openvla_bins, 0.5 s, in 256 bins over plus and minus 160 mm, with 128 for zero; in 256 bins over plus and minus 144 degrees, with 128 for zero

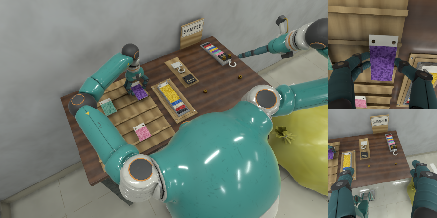R 353 -219 717, -21 -12 97, 93 -34 16, 126, tips 0 -75 146, 12 74 147, -12 74 147. L -134 -102 999, 2 57 82, 87 -41 27, 52, tips 0 35 145, 12 -34 146, -12 -34 146. Base. Camera 811, -3 -56 -83

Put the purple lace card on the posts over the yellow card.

128 128 128 128 128 128 255 128 128 128 128 128 128 128 128 128 197 116 102 128 128 128 74 128 128 128 128 128 128 128 128 128 128 128 128
